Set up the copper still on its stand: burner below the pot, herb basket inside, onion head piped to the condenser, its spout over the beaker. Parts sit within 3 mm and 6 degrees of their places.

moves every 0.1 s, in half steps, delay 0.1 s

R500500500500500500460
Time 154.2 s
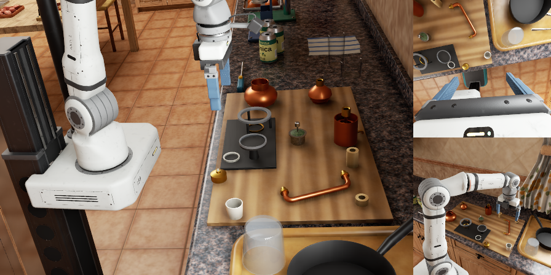C530 R493620500500600500480500402110e418550554

R499510506500498500460
R495526517500494500460
R492548532500488500460
R490568545500480500500
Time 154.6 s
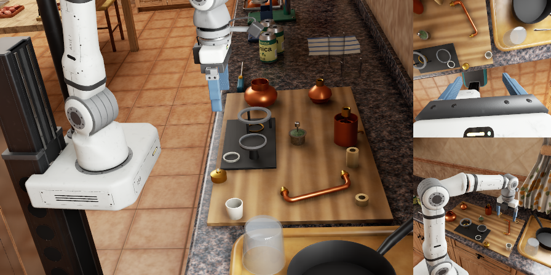C530 R492625504500600500484500401084e417549555

R488582553500472500500
R486588557500468500500
R486590557500466500500
R486592557500464500500
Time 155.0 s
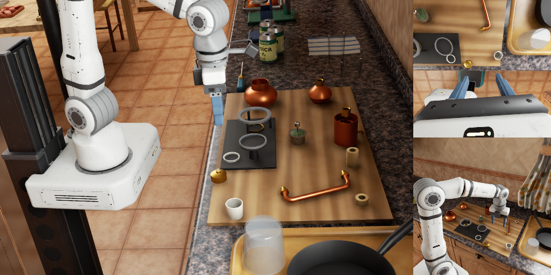C530 R490642515500600500506500400062e415549558

R488592555502464500500
R488594553502464500500
R488596547500466500500
R490598543500468500500
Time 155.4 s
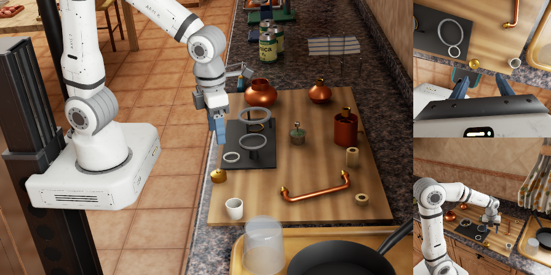C530 R487662526499600500531500405062e418549557

R492590534500472498500
R494578523502478498500
R496560513500486500500
R499542504500492500500
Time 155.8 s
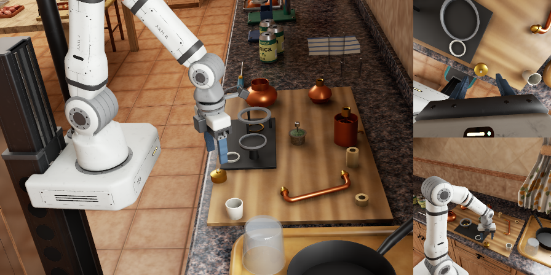C530 R486677531500600500545500411062e425551555

R500524502500496500500
hold
hold
R500500500
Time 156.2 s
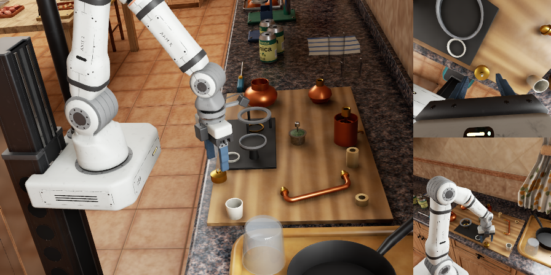C530 R486681531500600500547500412062e429552554

hold
R500502500
R500514498
R498528498
R498538498
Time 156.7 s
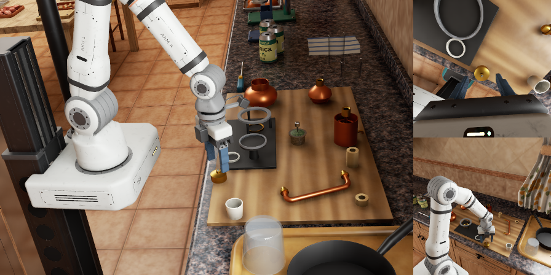C530 R485683531500600500547500412062e430552553

R498540500
R498534500
R500524500
R500512500
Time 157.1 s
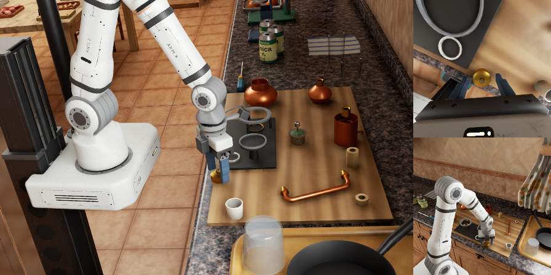C530 R485691531500600500547500412062e436555551

hold
hold
R500498500502500500475
hold
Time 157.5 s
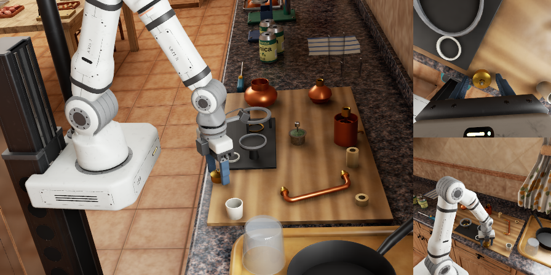C530 R485692531500600501547501412062e438555550

hold
hold
hold
hold
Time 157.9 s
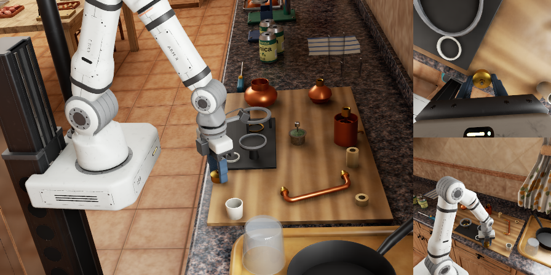C530 R485692531500600501547501412041e438555550

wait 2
R500478500500500500495
R503452504500502500500
R508426519500506500500
R517416538500510500500
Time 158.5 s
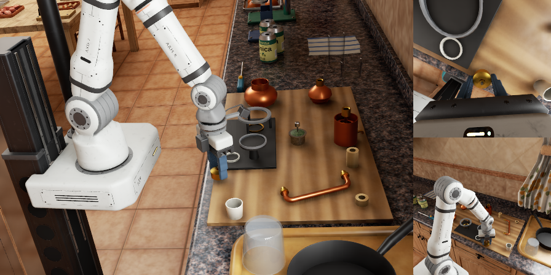C530 R485687531500600501547501412041e434554552

R530422562500512500500
R542438582500514500500
R548462597500516500500
R552478604502518500500
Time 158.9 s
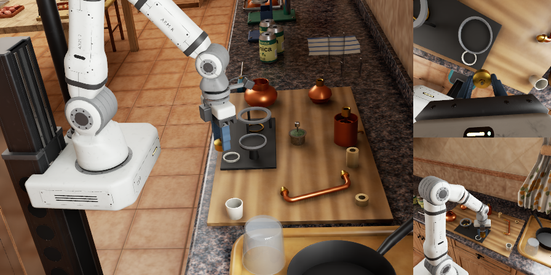C530 R491672542500600500539500408041e424550559

R553490608502518502500
R553498608502518500500
R553504608502518500500
R552506606502518500500
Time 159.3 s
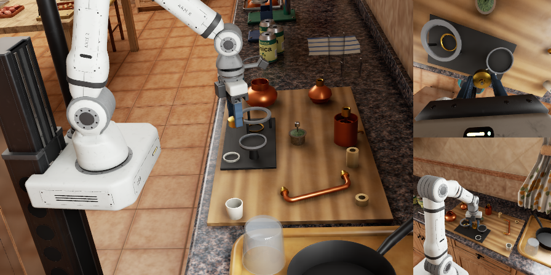C530 R501669564500600500528500404041e429551564

R552510602502516500500
R548518595502512500500
R536530573502508500500
R523542547502506500500
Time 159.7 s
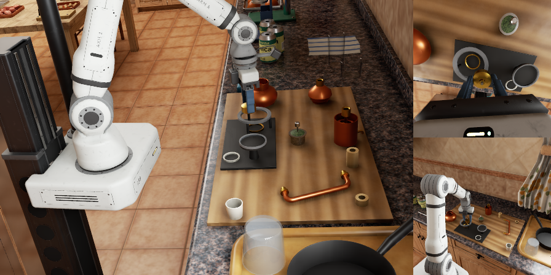C530 R512671587500600500516500401041e441556572

R512552520
R505554505
R500548500
R498538500
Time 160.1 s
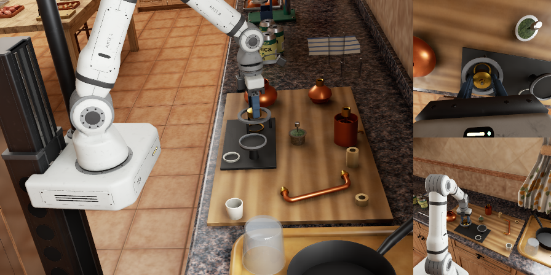C530 R514680591500600501514501401041e447559574

R498520500
hold
hold
hold
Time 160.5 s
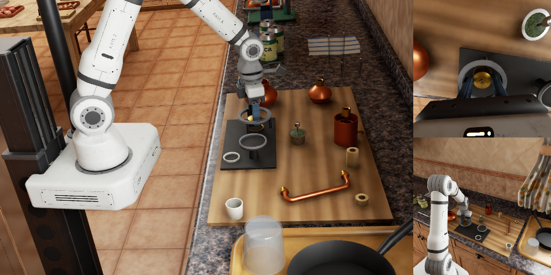C530 R514685591500600501515501401041e450560575

hold
R500502500
R500506498
R500510498
R500510498
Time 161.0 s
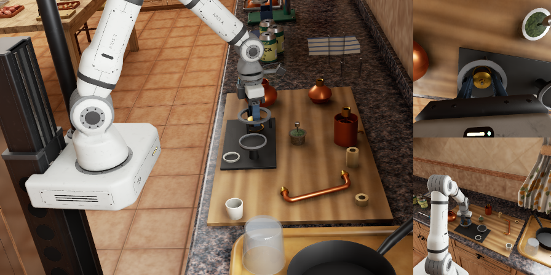C530 R514686590500600501515501401041e451561575

R498510500500500498500
R498510500
R500512500
R500512500
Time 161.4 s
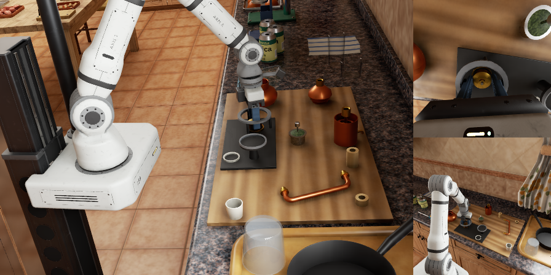C530 R514689590501600501515500401041e452561575

R500508500
hold
hold
R500502500500500500510
R500502500500500500504
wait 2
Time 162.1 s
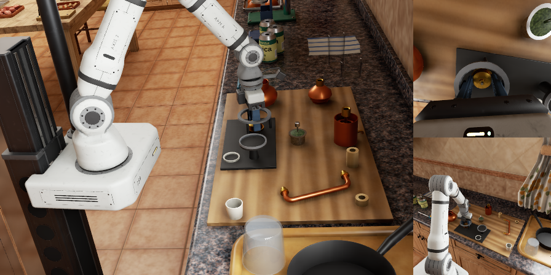C530 R514690590501600501515501401041e453562576

hold
hold
hold
hold
hold
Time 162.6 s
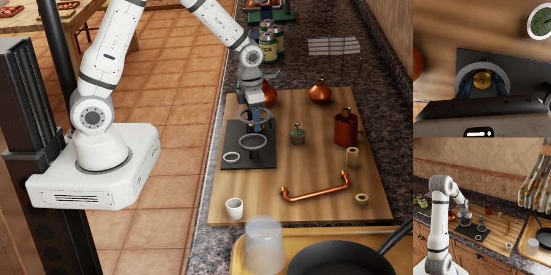C530 R514690590501600501515500401045e453562576

hold
R500488500
R500476500
R498458500
R498446500
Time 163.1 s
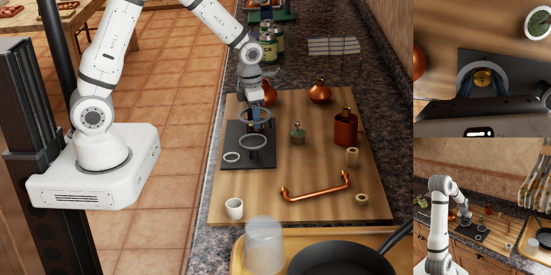C530 R514686590501600501515501401045e450560575

R501440506500502500500
R503440518
R509450549500504500500
R515458581500508502533
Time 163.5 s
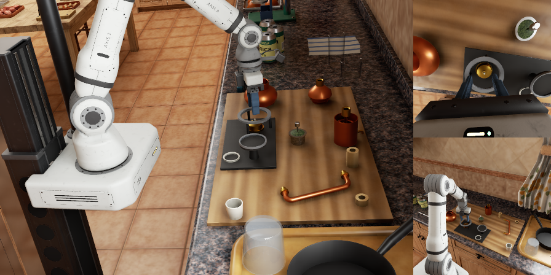C530 R515674595501600501513501401045e444557575

R519470604500512502500
R523476612500514502500
R523480614500514500500
R523486612500512500500
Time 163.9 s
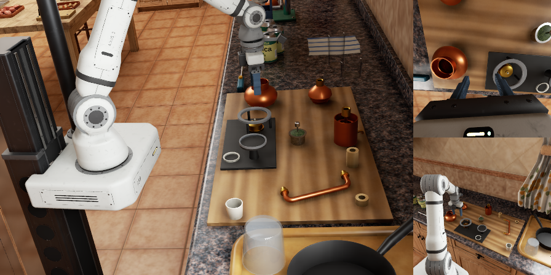C530 R518669614500600500505500400063e446559581

R519494602500510500500
R516502585500508502500
R511510557500506500500
R508516533502504500500
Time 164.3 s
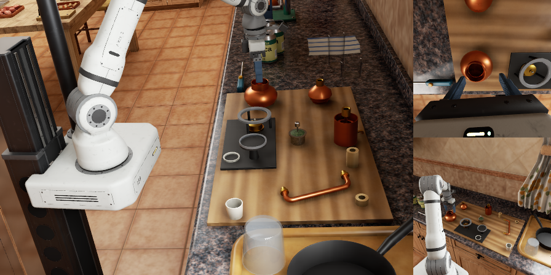C530 R522668634500600499498499400078e452565593

R503512514502502500500
R501504504
hold
hold
R500512500
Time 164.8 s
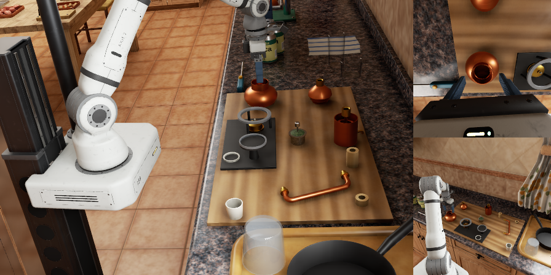C530 R522670636500600500497500400078e453566594

R500524502500498500500
R500534502
R500536502
R500530500
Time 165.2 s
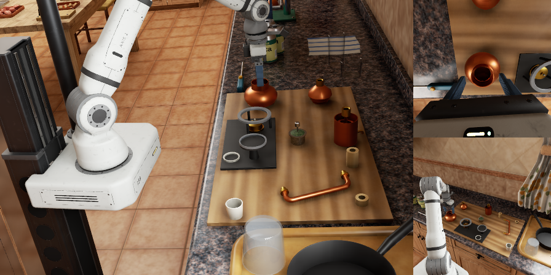C530 R523675636500600500498500400078e455568595

R500522500
R500512500
hold
hold
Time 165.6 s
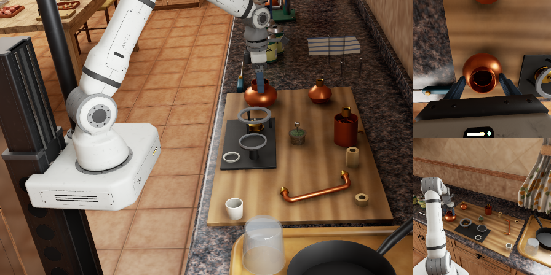C530 R523679636500600500498500400078e457569596

R500498500500500500472
hold
hold
hold
hold
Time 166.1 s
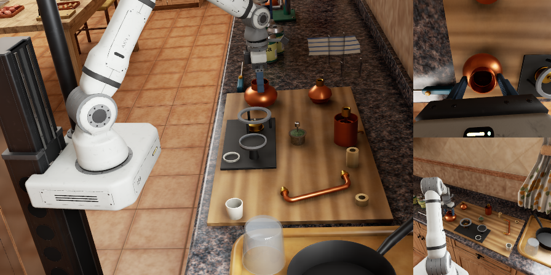C530 R523679636500600500498500400060e457569596

hold
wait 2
R500480500500500500490
R499458496
R496430478
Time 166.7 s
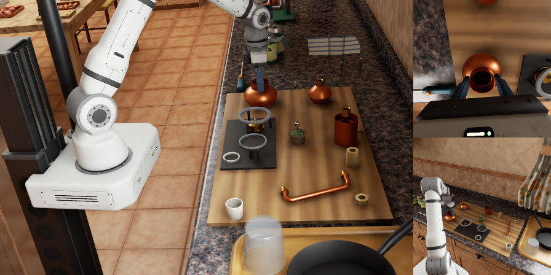C530 R523678636499600500498500400058e456569596

R490418455
R485426428
R481444408
R479464396
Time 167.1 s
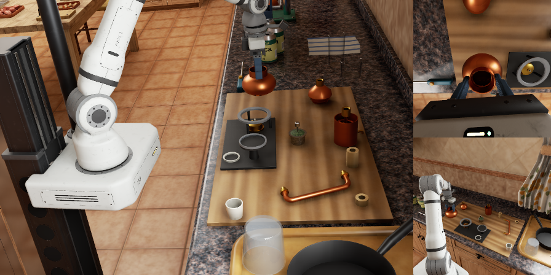C530 R521663626500600500498500400058e447560586

R478474392
R478484390
R480490392
R482500406
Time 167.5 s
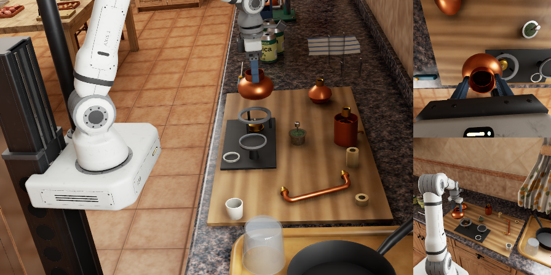C530 R516658604500600500498500400058e439555575

R486510425
R490520455
R496522480500502500500
R499514494
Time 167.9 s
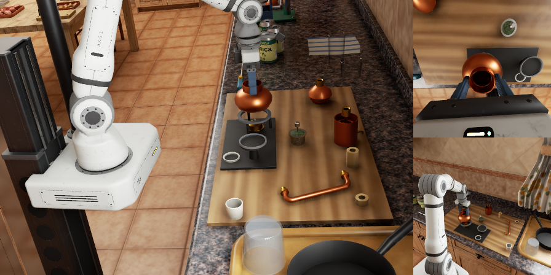C530 R514661591500600500497500400058e437554572

R500504500
hold
hold
R500498500
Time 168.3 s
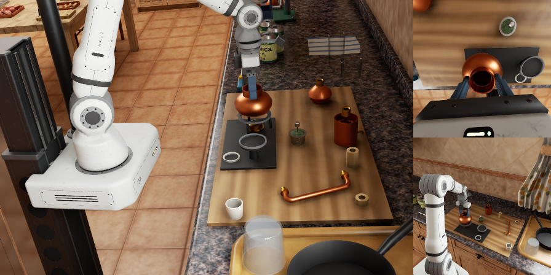C530 R514663591500600500497500400058e437554572

R500502500500498500500
R500506500
R500508500
R500508500
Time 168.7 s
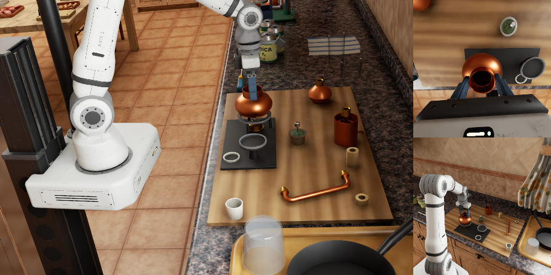C530 R514664591500600500498500400058e438555572

R498510500
R498510500
R500508500
R500506500
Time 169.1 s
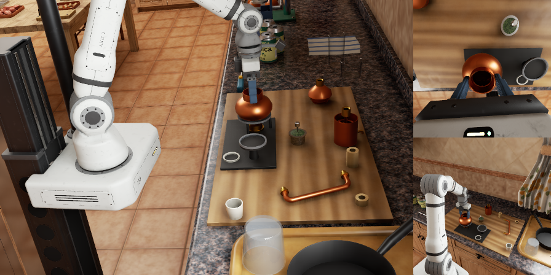C530 R514666591500600500498500400058e439555572

hold
R498500500
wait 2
R500502500500500500510
hold
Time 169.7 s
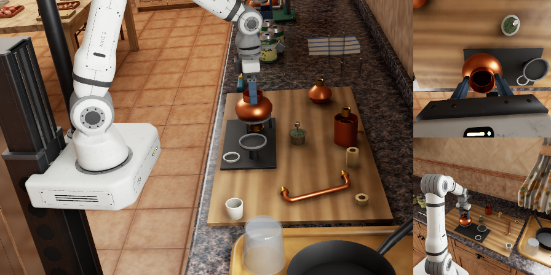C530 R514667591500600500498500400058e440555573

hold
hold
hold
hold
hold
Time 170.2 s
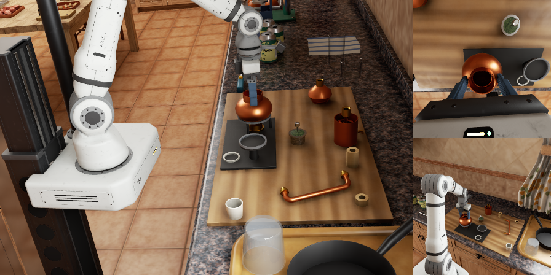C530 R514667591500600500498500400068e440555573

hold
R500480500
R500462498
R507446493
R519448484500502500500
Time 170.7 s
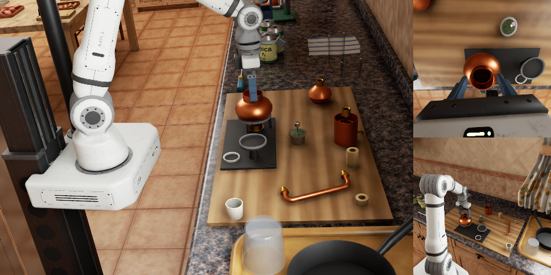C530 R514662590500600500498500400068e438554572

R542466466500506500500
R562490448500510500467
R576514437500512500500
R578528437500514500500
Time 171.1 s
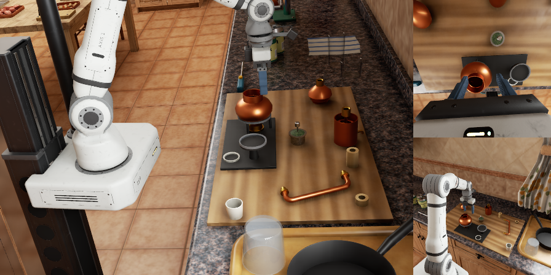C530 R524657583500600500493500400061e440555570

R574538439500514500500
R567544445500512498500
R553550456498510498500
R537550469498508498500
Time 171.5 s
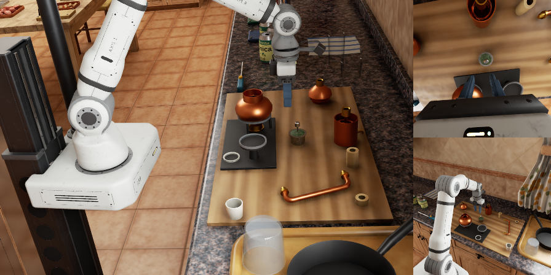C530 R538665571500600501484501401035e455562567

R521542482
R509530492500502500500
R502516498500502500500
hold
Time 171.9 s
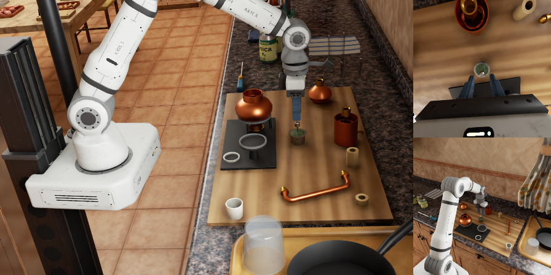C530 R542673568499600500481500402035e462567565

hold
hold
hold
R500510500
R500520500
